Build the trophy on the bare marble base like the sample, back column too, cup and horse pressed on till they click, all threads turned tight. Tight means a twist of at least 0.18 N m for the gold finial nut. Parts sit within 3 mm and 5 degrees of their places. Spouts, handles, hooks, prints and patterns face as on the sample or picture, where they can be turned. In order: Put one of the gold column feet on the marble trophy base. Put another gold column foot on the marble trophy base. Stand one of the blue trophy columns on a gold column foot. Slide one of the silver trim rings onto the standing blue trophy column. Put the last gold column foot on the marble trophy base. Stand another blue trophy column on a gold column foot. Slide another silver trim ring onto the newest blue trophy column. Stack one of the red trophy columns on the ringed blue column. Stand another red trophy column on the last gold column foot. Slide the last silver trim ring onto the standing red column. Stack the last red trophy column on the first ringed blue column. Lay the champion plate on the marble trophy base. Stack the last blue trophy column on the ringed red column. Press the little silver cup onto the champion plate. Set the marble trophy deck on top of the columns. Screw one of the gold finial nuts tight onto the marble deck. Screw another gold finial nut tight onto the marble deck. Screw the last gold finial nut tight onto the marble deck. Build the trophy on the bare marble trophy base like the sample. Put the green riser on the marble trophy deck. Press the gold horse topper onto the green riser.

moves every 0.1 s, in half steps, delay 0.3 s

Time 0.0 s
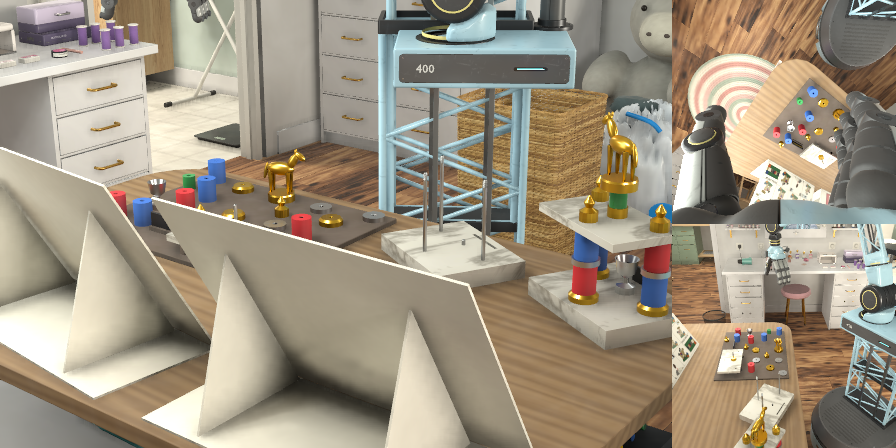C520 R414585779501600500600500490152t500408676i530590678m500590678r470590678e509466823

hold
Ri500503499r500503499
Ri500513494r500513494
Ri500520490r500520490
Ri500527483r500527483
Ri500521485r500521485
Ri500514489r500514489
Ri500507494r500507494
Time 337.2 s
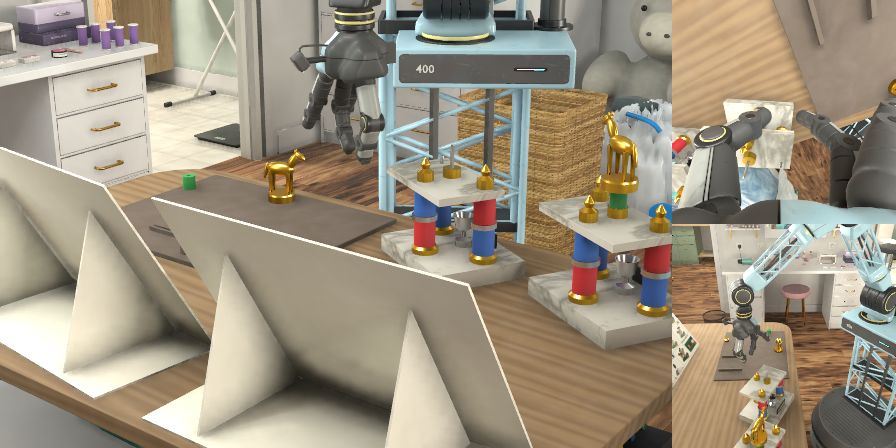C520 R509620663500600501461499592033t500471676i530622659m500527678r470624657e550480746

R392524534500472500500
R392524534501472502500
R392524534501474502500
R393524533498474501500e426522507
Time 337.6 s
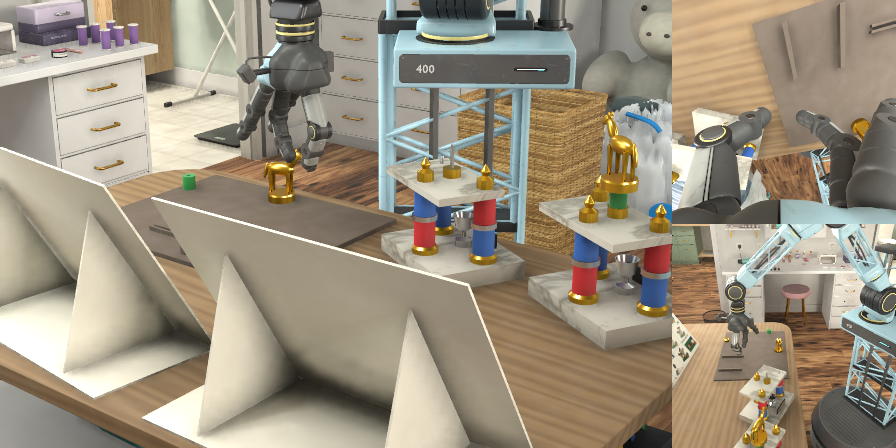C520 R484626670500600501441500581033t500471676i530622659m500527678r470624657e537483745

R392524534498472501500e421524511
R390524535500472500500
R393524533500474500500
R393524533498474501500
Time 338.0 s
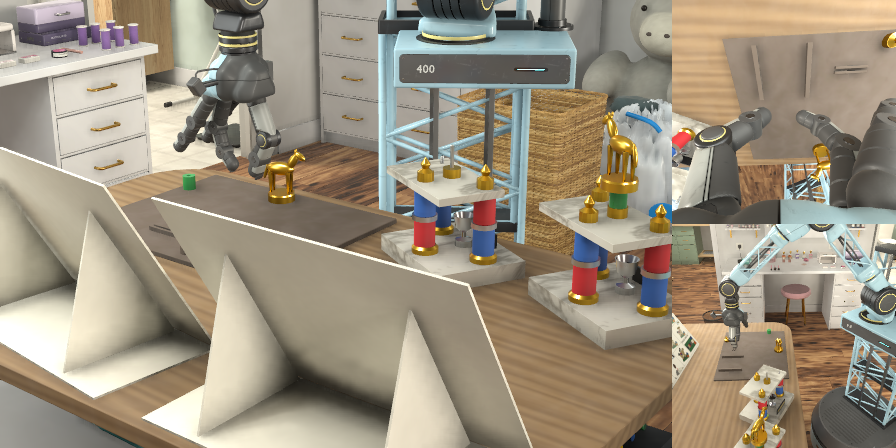C520 R461631677500600501426499568033t500471676i530622659m500527678r470624657e522487745

R390524535498472501500
R392524534501472502500
R395524532501474502500
R395522532498474501500
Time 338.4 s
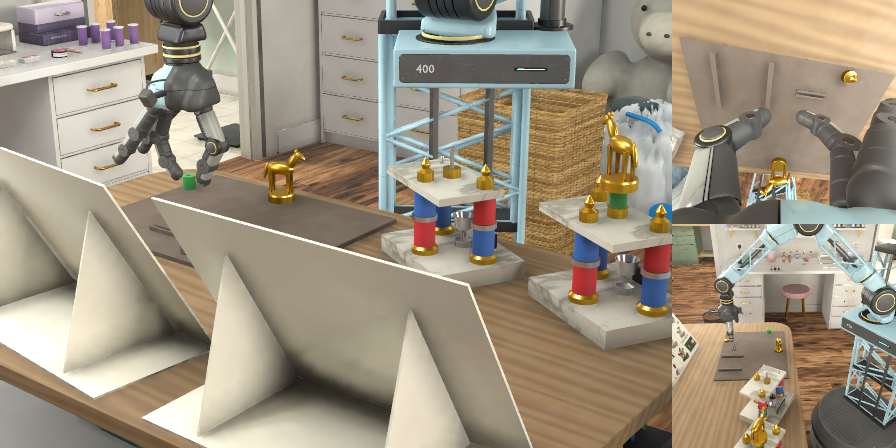C520 R438636684500600501414500551033t500471676i530622659m500527678r470624657e506494746

R406524529498476501500
R425528524498482501500
R454530514500488500500
R478526509
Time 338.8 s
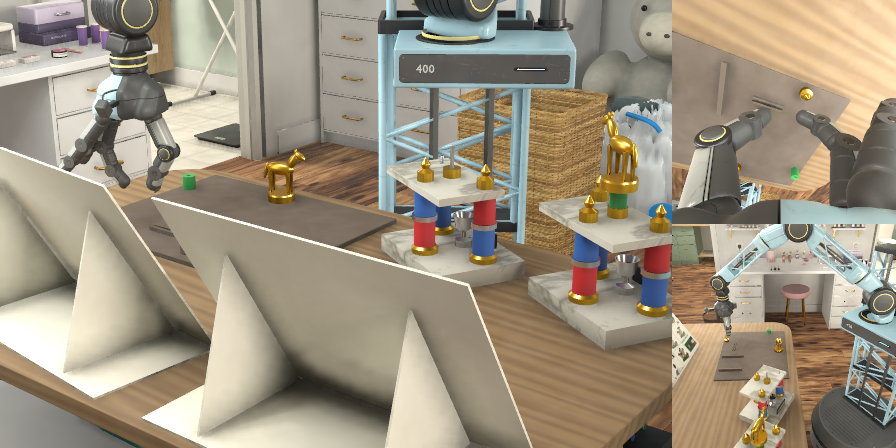C520 R416641690500600501406500533033t500471676i530622659m500527678r470624657e492503749

R494520502
R502508499500500503500e497500503
hold
hold
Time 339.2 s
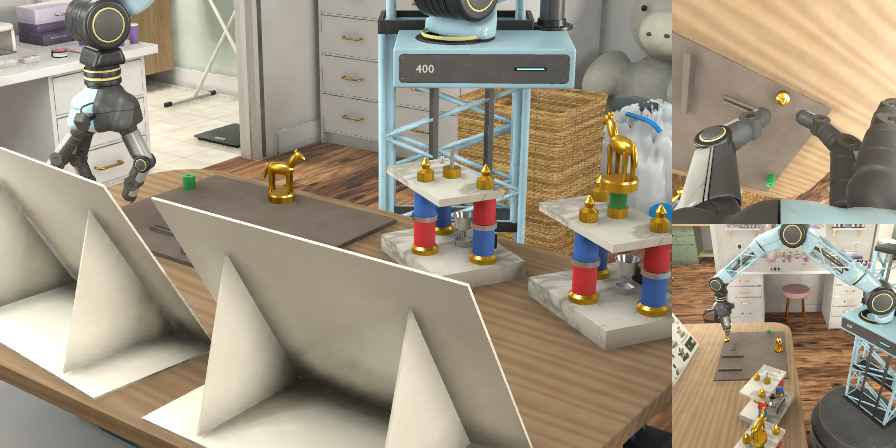C520 R407646693501600501404501526033t500471676i530622659m500527678r470624657e483510750

hold
R500502500
R502508499
R503520497499502498500
R503536497
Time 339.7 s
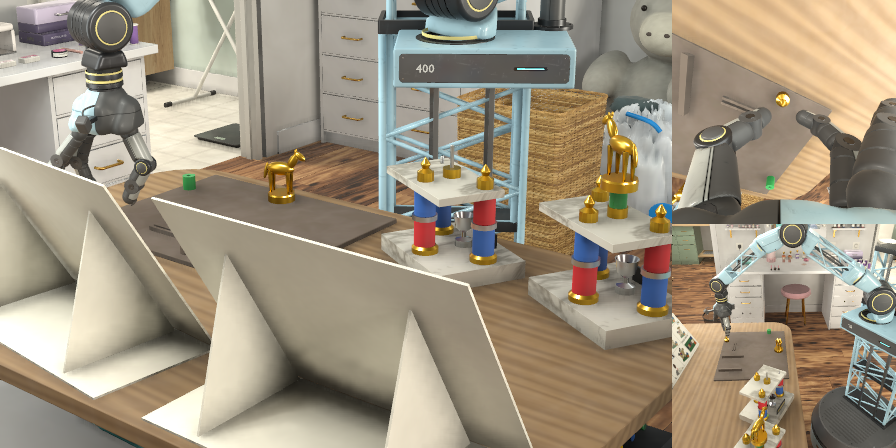C520 R407647692500600501404500526033t500471676i530622659m500527678r470624657e482510750

R500546500
R500544500
R500536500t500501500i500502498m500499500
R500528500t500505500m500496500
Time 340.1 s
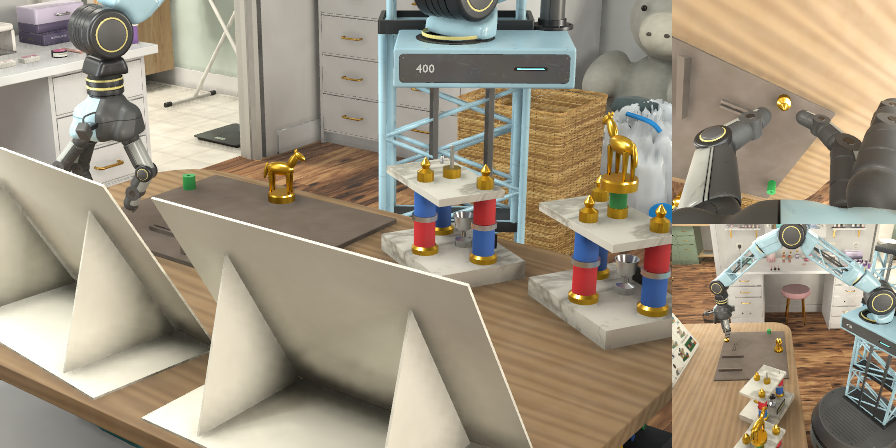C520 R408651692500600501404500527033t500471676i530622659m500527678r470624657e481512749

R500518500
R500508500t500505500i500503497m500496500
Rt500505500m500496500
Rm500496500
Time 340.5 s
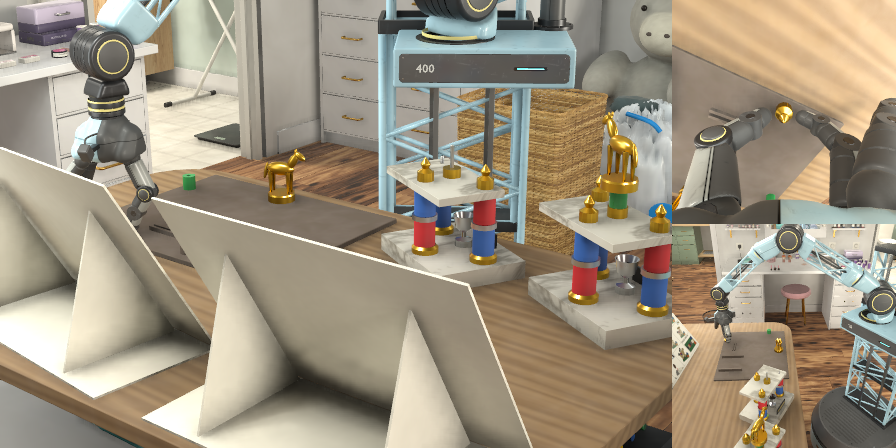C520 R408659692501600501404500527032t500471676i530622660m500527678r470624657e479517747

Rt500502499m500497499
Rt500507498i500501499m500488496r500497503
Rt500512495i500497502m500481492r500495505
R500492500t500513495i500494505m500479492r500492506
R500482500t500514495i500493505m500479492r500492506
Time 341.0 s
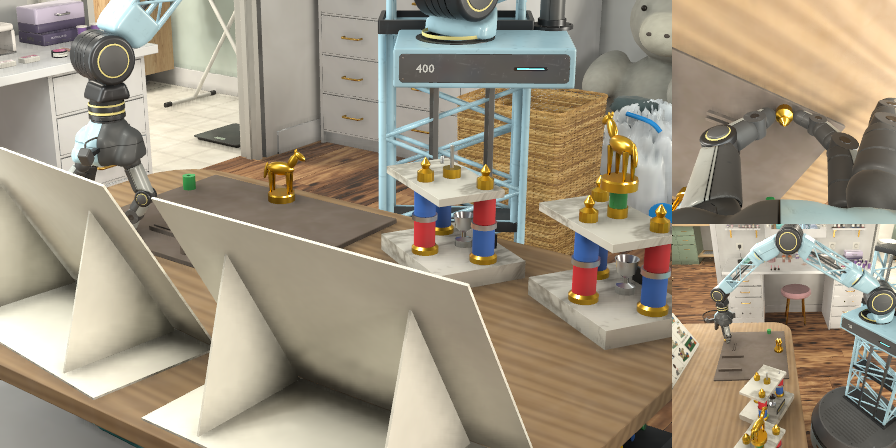C520 R408660692501600500404500527023t500476676i530621661m500523678r470624657e479518747

R501466502i500495503r500492506
R503458500i500496503r500492505
R502460499t500510497i500493504m500486495r500492505
R500474500t500506498i500493504m500491497r500492505
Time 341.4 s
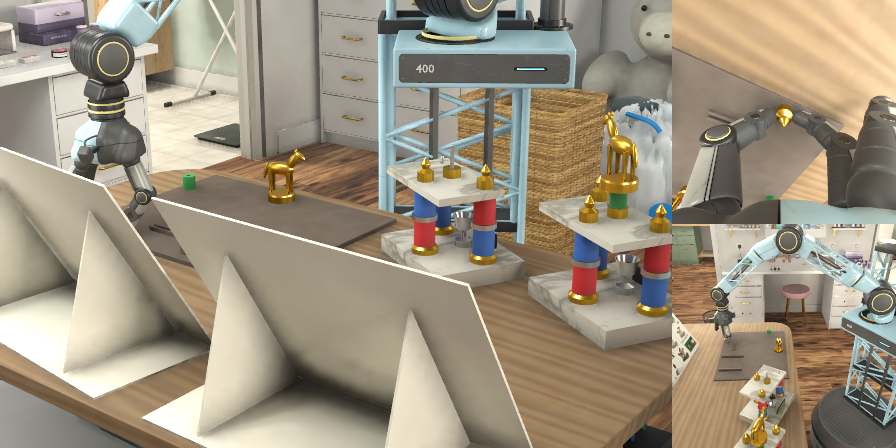C520 R408659692500600500404500527020t500477675i530613667m500521677r470616663e479517748

R500486500i500496502r500492505
R500494500i500495502r500492504
Ri500495503r500492504
Ri500494503r500493504
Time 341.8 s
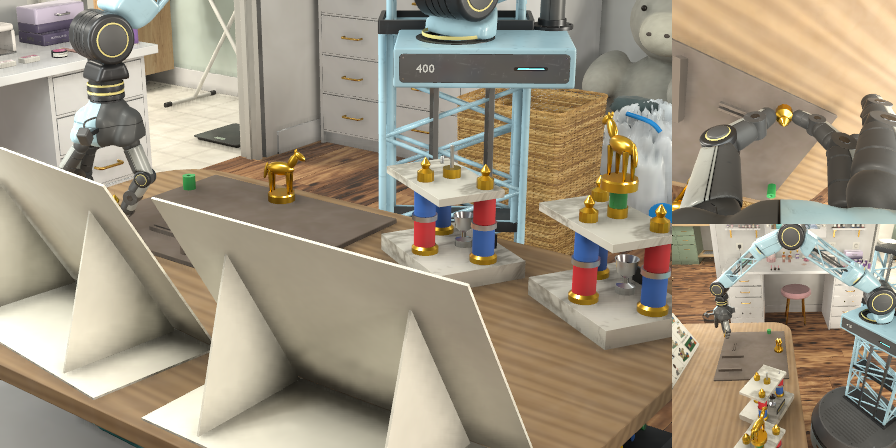C520 R408652692500600500404500527020t500477675i530606671m500521677r470608669e482513749

R500498500
R503488500
R507476499500498500500i500498501r500498501
R529464496500494500500
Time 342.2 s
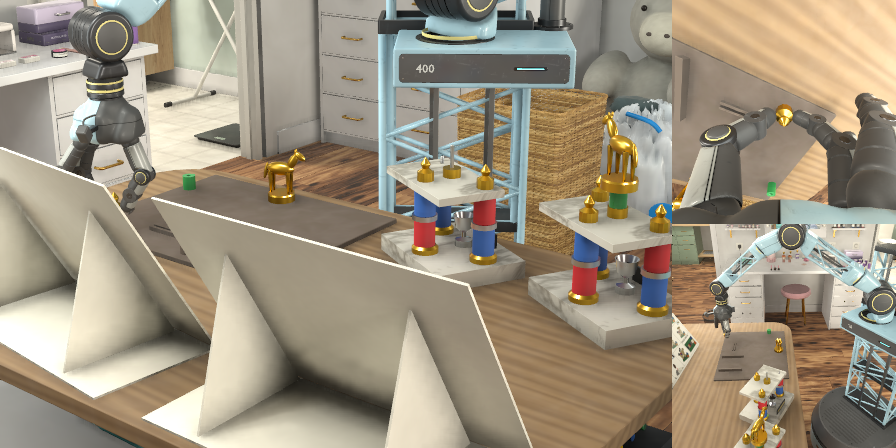C520 R408651692500600501404500527021t500477675i530599675m500521678r470598674e482512749

R554460492500490500500
R583464488500486500500
R601472488500482500500
R609476487502480499500
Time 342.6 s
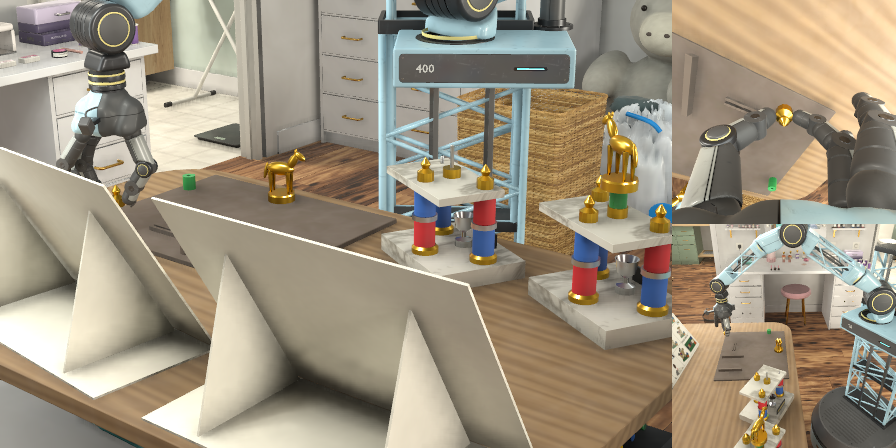C520 R410647692501600501403500525021t500477675i530596676m500521678r470595676e484509750

R610476486502480499500t500507498i500499500m500489497e552452510
R609476484502480499500
R609476487502480499500t500508498i500499500m500487496
R609476484502480499500t500510497m500485495
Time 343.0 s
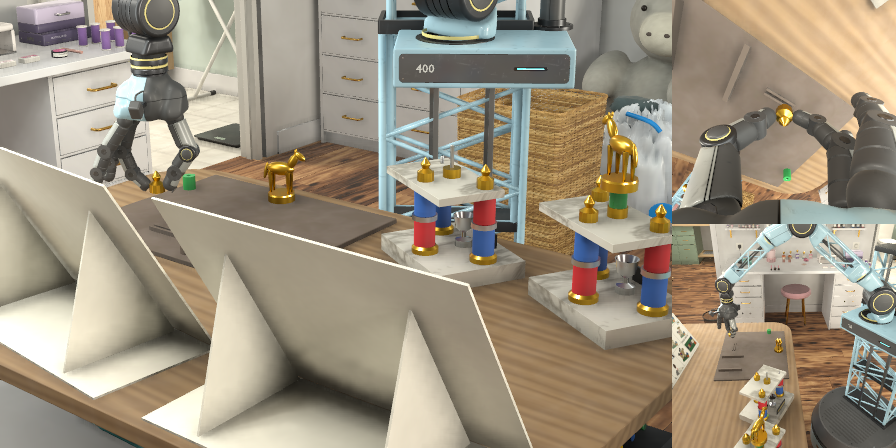C520 R429640690500600500401500514021t500477675i530596676m500521678r470595676e495497751

R609476484502480499500
R610476486502480499500m500484494
R609476487502480499500t500511496m500483493
R609478487502480499500t500512496m500482493
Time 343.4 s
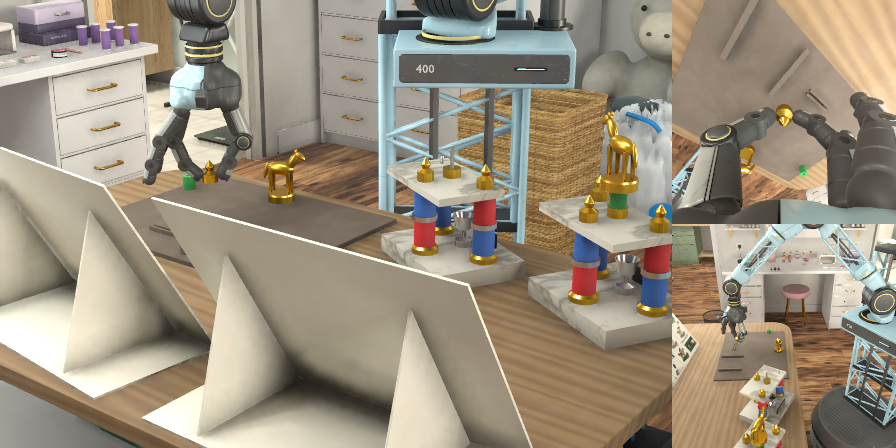C520 R449636687500600501400500501021t500477676i530595676m500521678r470595676e507488754

R607478486502480499500t500510496m500484494
R609476484502480499500t500506498i500499500m500491497r500499500e543474516
R610476486502480499500
R609476487500480497500
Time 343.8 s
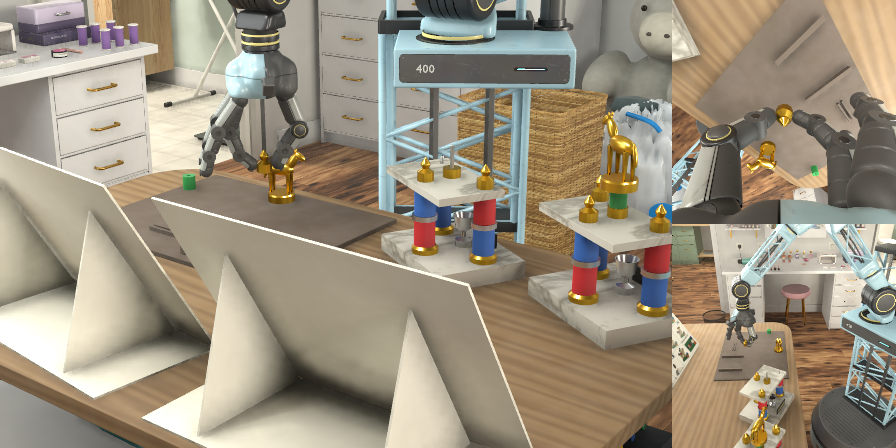C520 R472631685500600501401500486020t500477676i530594676m500521678r470595676e519481756

R610478486500480497500i500501500
R609476484500480500500m500489497r500501500
R607476486500480500500m500490497
R609476484502480499500
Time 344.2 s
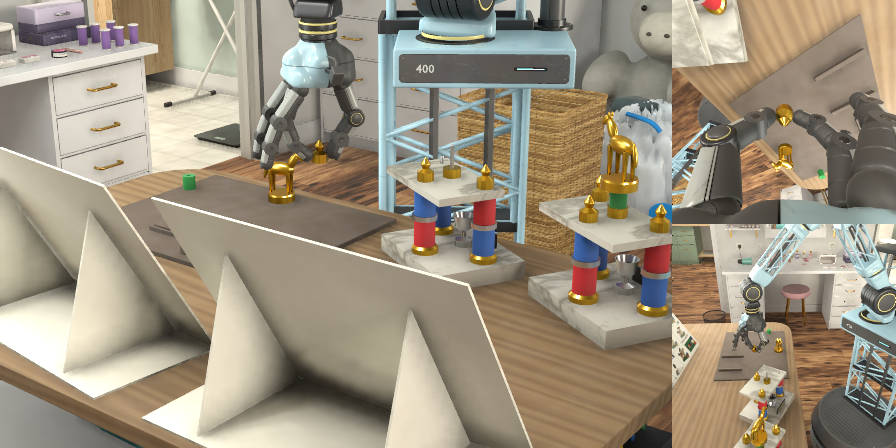C520 R497626682500600502405500470021t500477676i530593676m500521678r470594676e528476759

R607478486502480499500
R603478487502480499500
R597480489502482499500
R576492489500486500500
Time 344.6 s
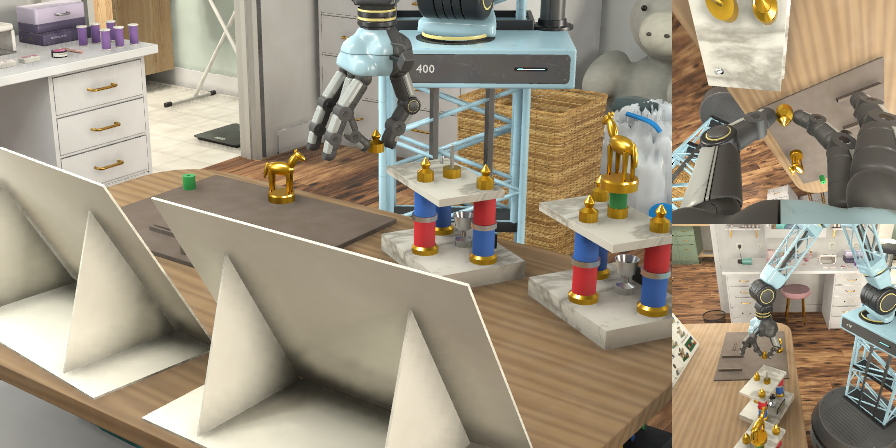C520 R520621679499600502410500457021t500477676i530595676m500522678r470595676e538472761

R553508491500490500500
R529520496
R511520498
R503514500
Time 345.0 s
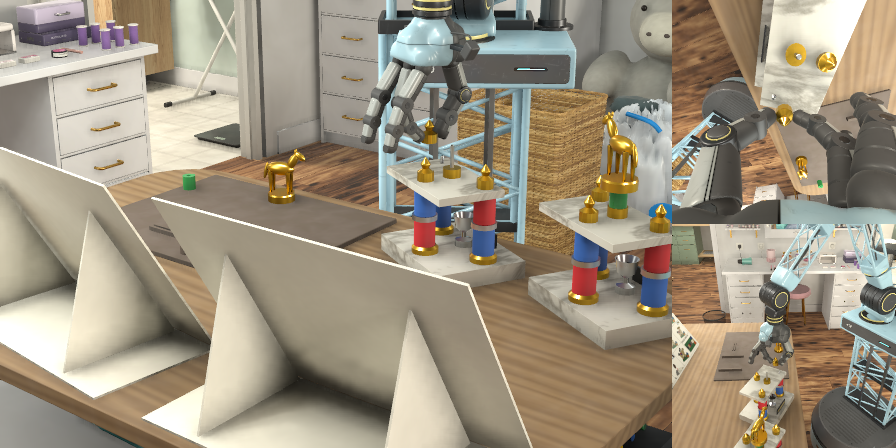C520 R539617677499600502416500446021t500477676i530595676m500522678r470595676e546470762

hold
hold
hold
hold
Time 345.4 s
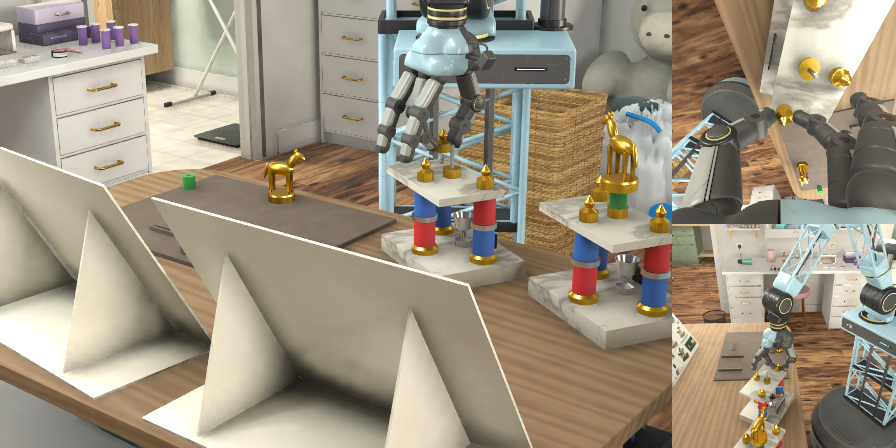C520 R543621677499600502417500444021t500477676i530595676m500522678r470595676e546471760

R498504504500498500500
R499508508
R501512507
R500514503
R498514501
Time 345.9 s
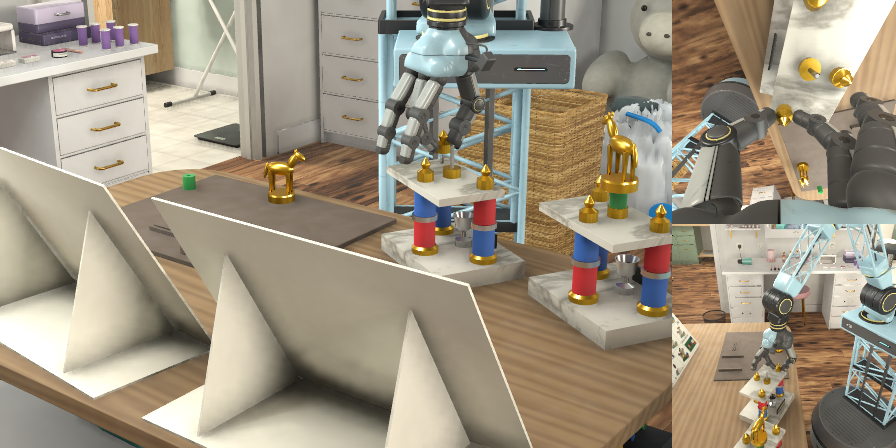C520 R543621677499600502417500444021t500477676i530595676m500522678r470595676e546471760

R498510501
R500504500
hold
R500500500
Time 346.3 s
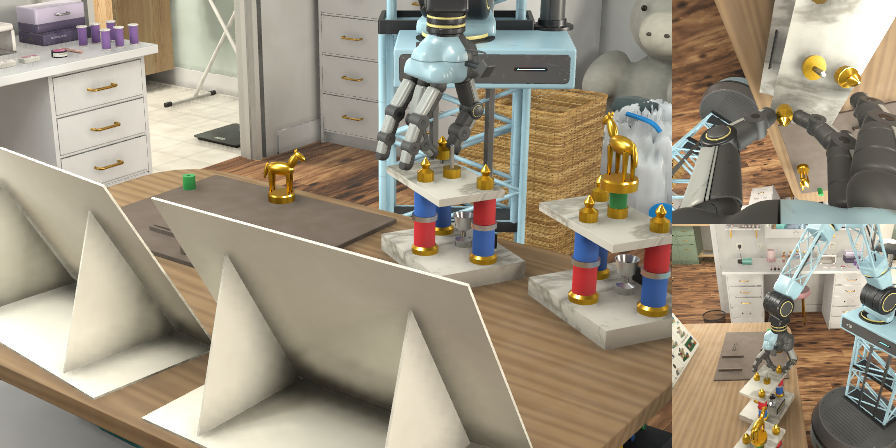C520 R543624678499600502418501443021t500477676i530595676m500522678r470595676e546472758

hold
hold
R500502500
R500504500t500505498m500491497
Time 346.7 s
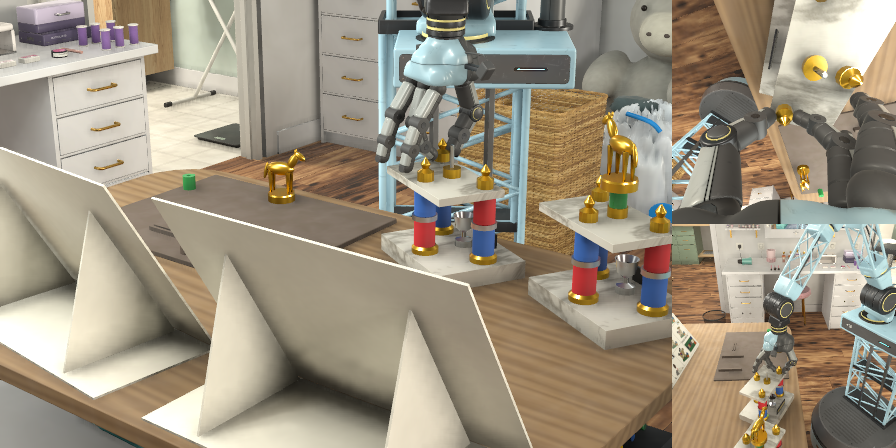C520 R543625678499600502418501443021t500477676i530595676m500521678r470595676e546472758

R500502500499500498500
R500502500496506498500
R500502500496540498500m500492498
R502500499499576498500i500501499r500501499e517498498
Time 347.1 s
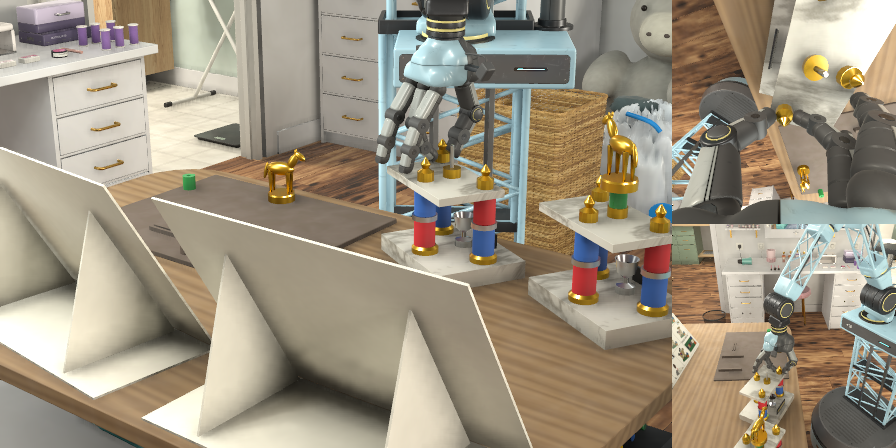C520 R543625678499600502418500443021t500477676i530595676m500521678r470595676e546472758

R502500499500596500500t500506498m500490497
R500500500500598500500t500507498m500488496
R500500500500598500500t500508498m500486495
R500500500500600500500t500510497i500499501m500485494r500499501
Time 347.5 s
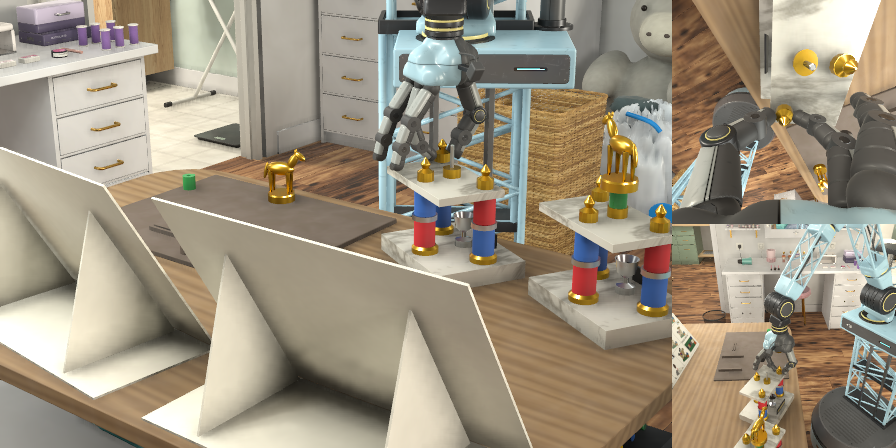C520 R543625678500600500406500467021t500477675i530595676m500521678r470595676e548472758

R500500500500600500500m500483493
R500500500500600500500
R500500500500598500500
R500500500500598500500
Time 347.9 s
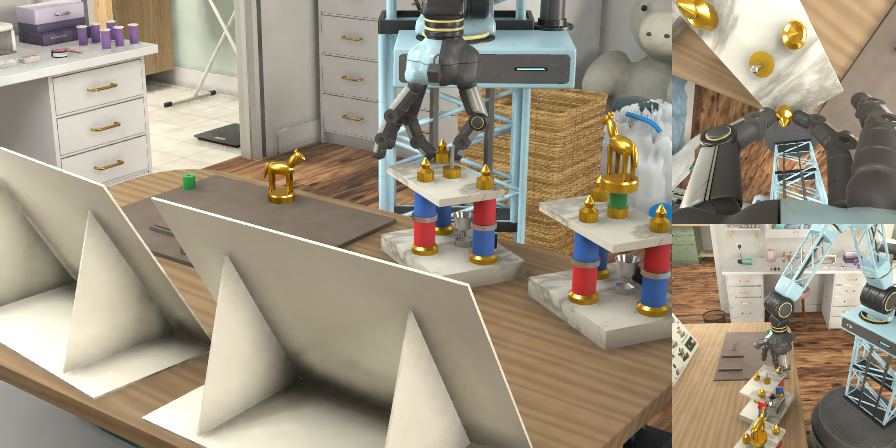C520 R543625678500600501407500537020t500478675i530595676m500521678r470596676e555472757

R500500500500598500500e529504496
R502500499500580500500t500505498m500492497
R502500499500546500500t500501500m500499500
R500500500500518500500t500499500m500501500
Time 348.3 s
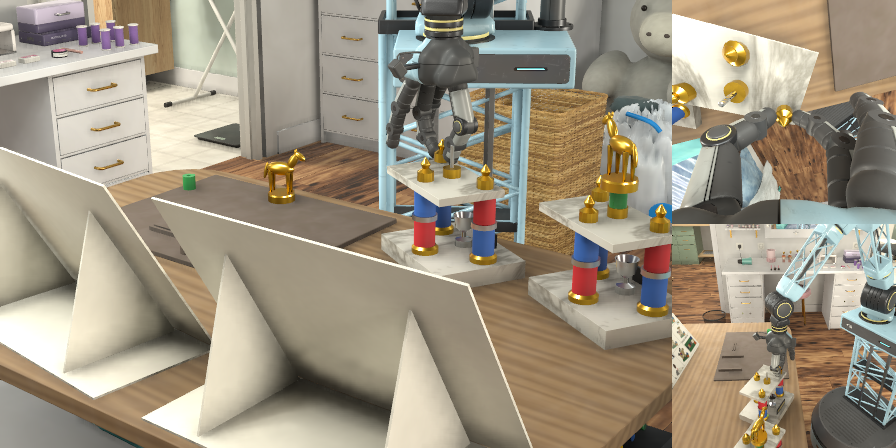C520 R543625678500600500447500585019t500478675i530594676m500520677r470595676e562472756

R500500500
R500500500500478500500t500498500
R500500500500440500500m500500499
R498500501500412500500t500497500m500502500
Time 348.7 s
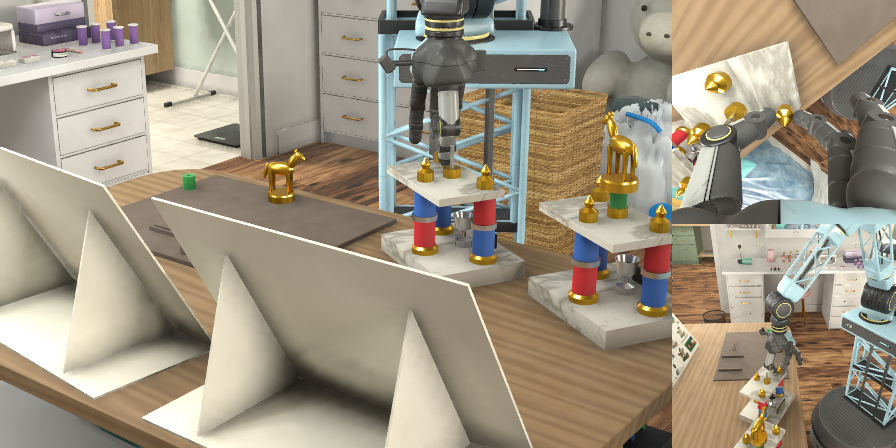C520 R543625678500600500492500600022t500477676i530594677m500522678r470595677e565473756

R498500501500400500500
R500500500500400500500
R500500500498400501500i500514493r500514493
R500500500498400501500t500499500i500517491m500501500r500519489e461498505
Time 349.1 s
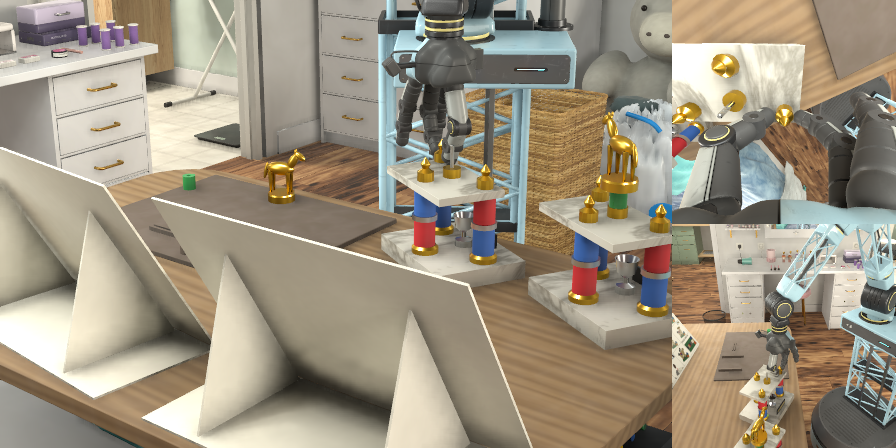C520 R543625678500600500458500591025t500475676i530594677m500524678r470595677e562472757

R500500500500402500500i500517490r500522486
R500500500500402500500t500499500i500515490r500515489
R500502500500402500500t500503500i500515488m500498500r500513490
R501500502500400500500t500505500m500496500
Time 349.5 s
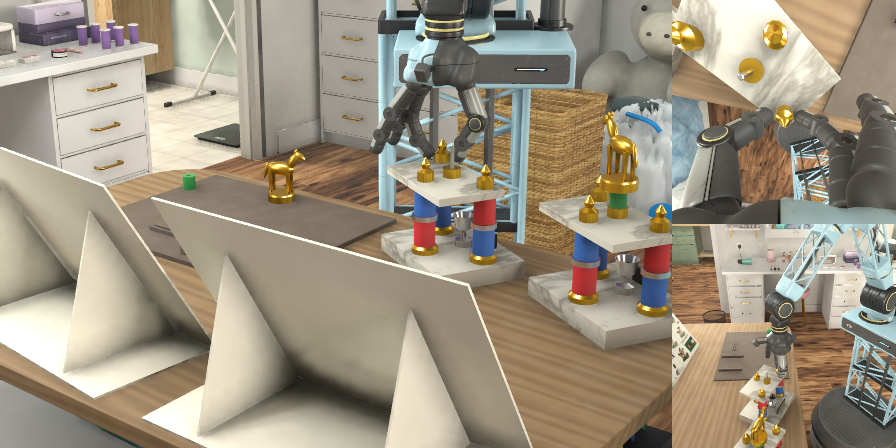C520 R543625678500600500408500539028t500473676i530605671m500525678r470606671e555472758

R498500501500406500500m500496500
R498500501500438500500t500505500i500502498m500496500
R500500500500472500500t500501500m500499500
R500500500500492500500t500505498i500497502m500493497r500498502
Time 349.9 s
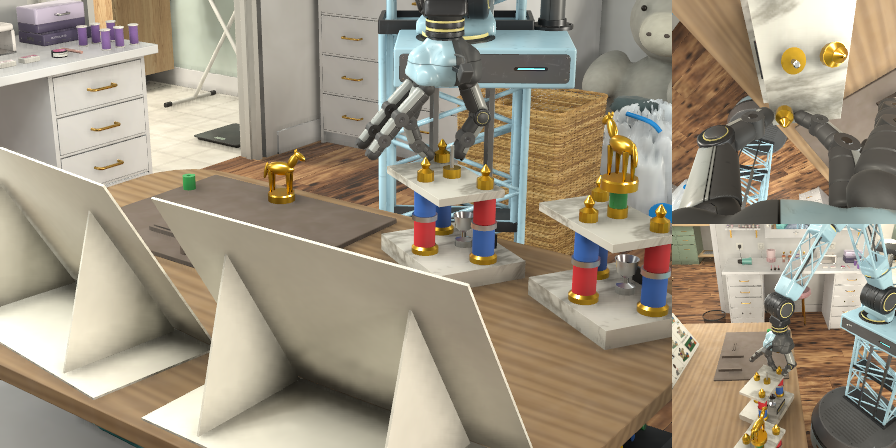C520 R543626678500600500405500470025t500475676i530623659m500524678r470624658e548472758

R500500500500504500500t500509497i500493506m500486495r500494505
R500500500500540500500t500511496i500492506m500483494r500491508
R500498500500578500500i500492506r500492507
R500498500500596500500t500512496i500492506m500483494r500492506e526498499
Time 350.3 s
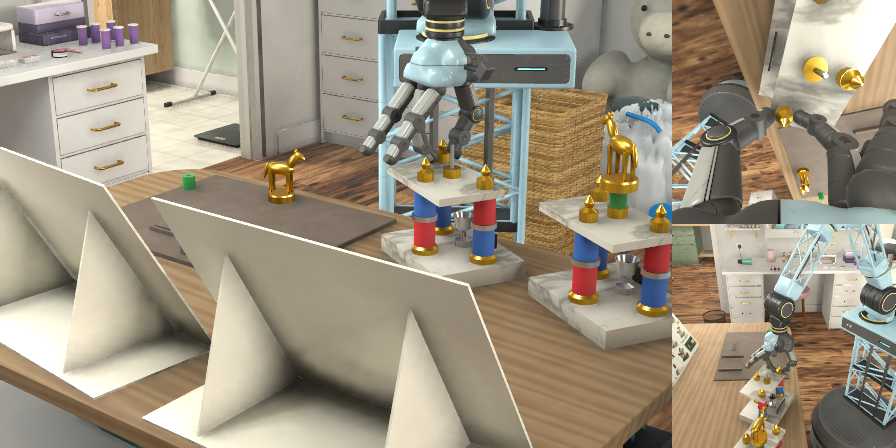C520 R543625678500600500418500443022t500477676i530624657m500522678r470625657e545472758

R500498500499600498500i500492505r500492506
R500498500499600498500i500492505r500494504
R500498500500600500500i500492505
R500498500502598499500i500493504
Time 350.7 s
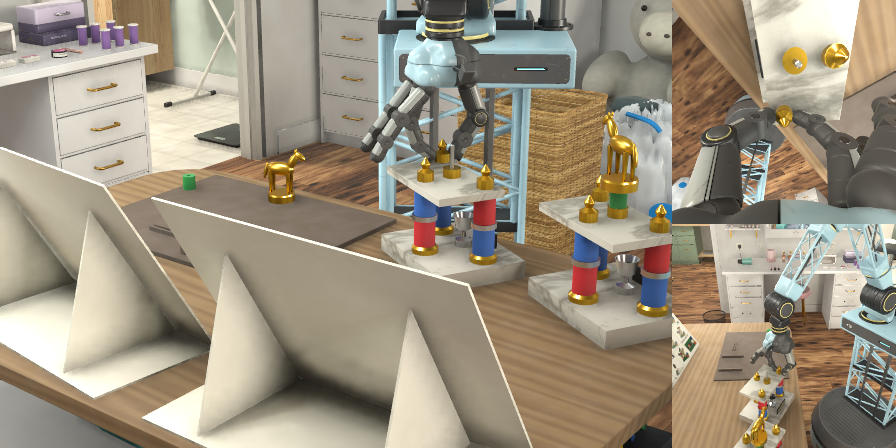C520 R543626678500600500401500484020t500478676i530614665m500521678r470615666e549472758

R500498500502598499500i500493504
R500498500500598500500i500493504r500503498
R500498500500600500500
R500498500500600500500i500494503
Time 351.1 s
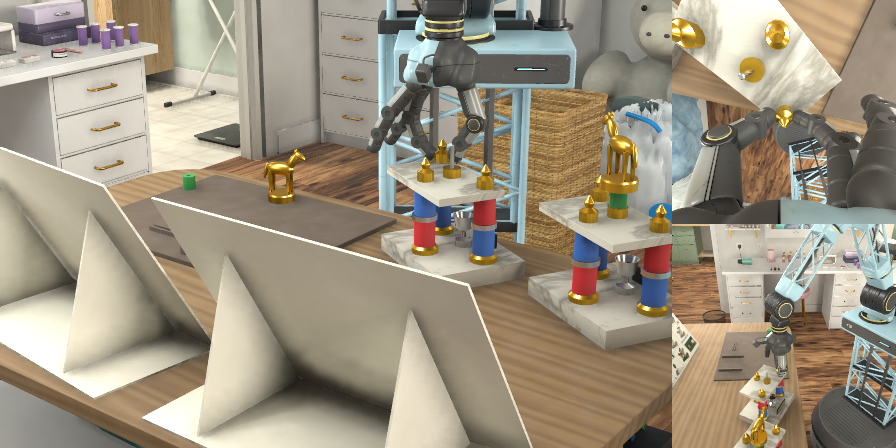C520 R543626678500600500415500553020t500478676i530605671m500521678r470605672e556472757

R500498500500580500500t500506498i500499501m500491497r500502499
R502498499500544500500t500499500i500503498m500499500r500501500
R500498500500516500500i500504498m500501500
Rt500499500r500499500
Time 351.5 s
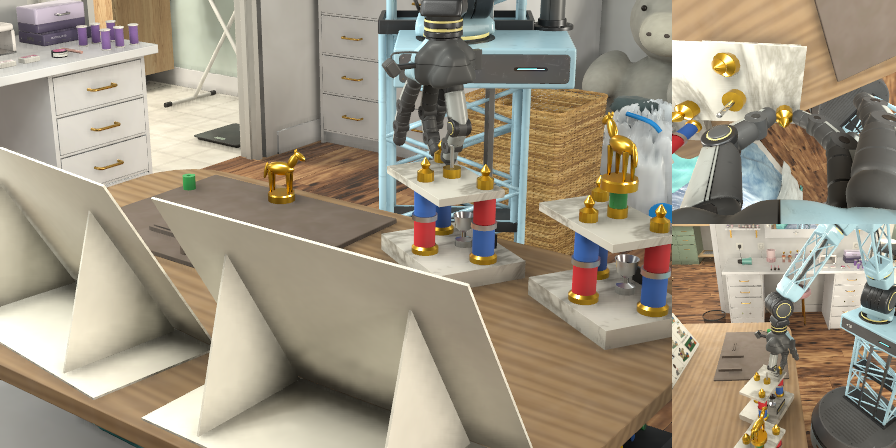C520 R543626678501600500472500596020t500478676i530597675m500521678r470604673e563473756

R501500502500478500500t500499500
R501500502500440500500t500498500i500502499m500500499r500502499
R498500501500412500500t500496500i500503498m500503500r500507496e463496506
R500500500500402500500t500496500m500503500
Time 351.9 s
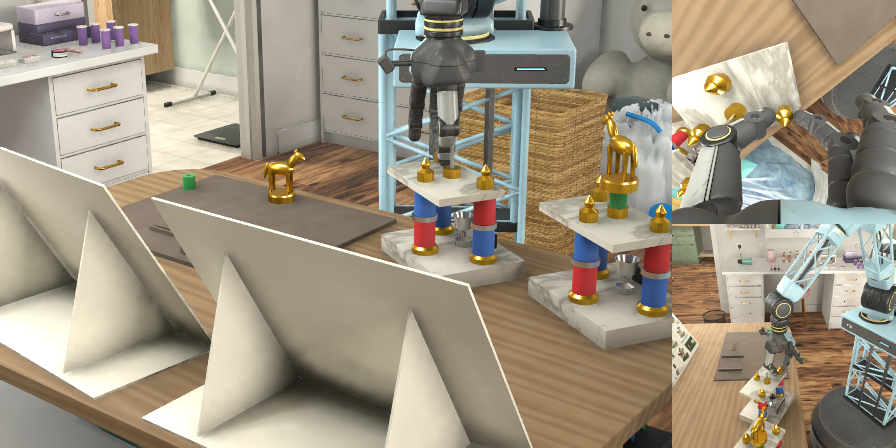C520 R543625678500600500492500600023t500476676i530600674m500523678r470603673e566473756

R500500500500400500500i500504498r500507496
R500500500498400501500t500499500i500512493m500501500r500511492
R500500500498402501500i500513491r500511492
R498500501500402500500i500514490r500508494
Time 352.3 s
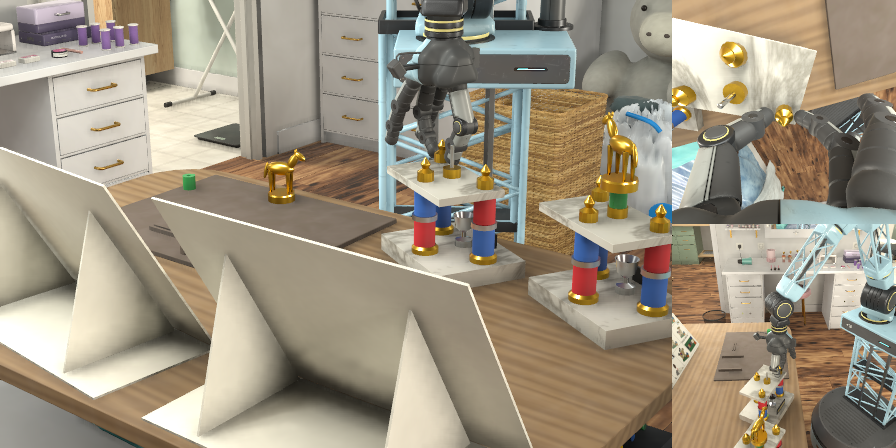C520 R543626678500600501449500586027t500474676i530602672m500524678r470604673e560472757

R500500500500400500500i500511492r500512490e459500504
R500500500500400500500t500503500i500509493m500497500r500511490
R498500501500402500500t500506500m500495500
R500500500500408500500
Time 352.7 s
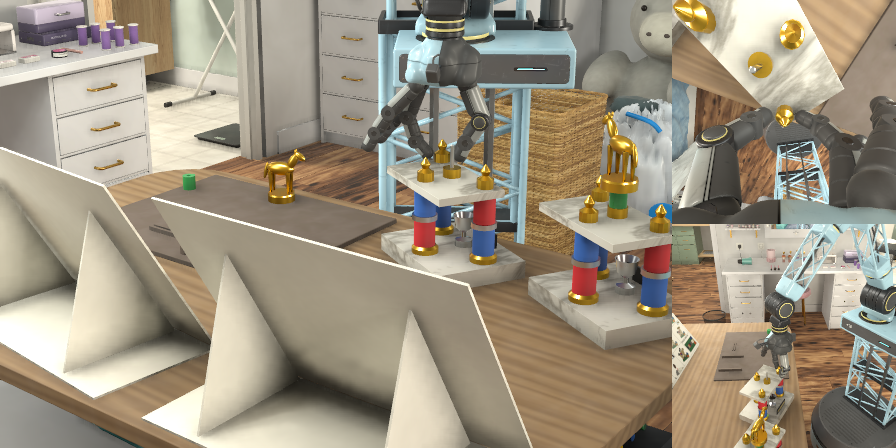C520 R543626678500600500403500523031t500472676i530616664m500526678r470613667e554472758

R500500500500438500500t500506500m500495500
R500500500500470500500t500501499m500498499
Rt500505498i500497503m500492497r500504496
Rt500509496i500493506m500485494r500501500
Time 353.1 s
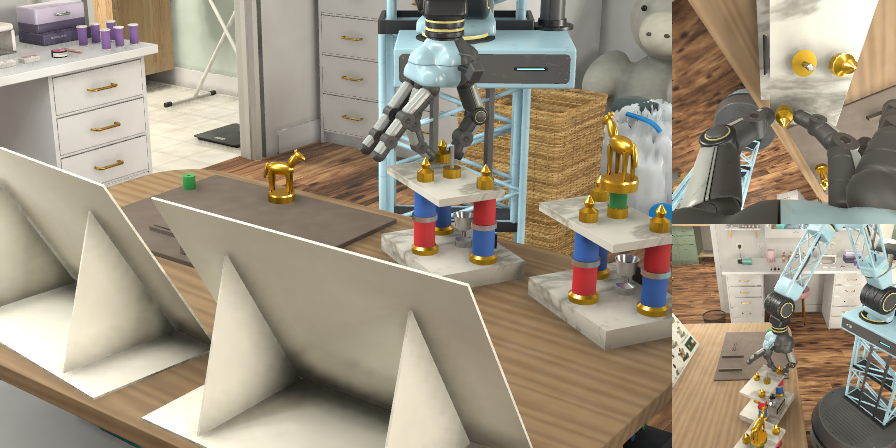C520 R543626678500600500411500454023t500476676i530624657m500522678r470619662e546472758

Rt500512496i500493506m500482493r500496503
Ri500492506r500494505
Ri500492506r500492506
Ri500492506r500492505
